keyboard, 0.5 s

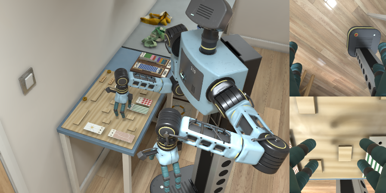R -93 1214 1237, 1 100 1, 35 -2 94, 62, tips 18 -39 131, 19 39 131, -19 39 131, -19 -40 131. L 78 892 632, 0 100 0, -35 0 94, 112, tips 19 66 131, 19 -66 131, -19 -66 131, -19 66 131. Base. Camera 1288, 1 67 74, 100 -2 0

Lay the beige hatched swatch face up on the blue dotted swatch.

R> a19 f16 s90
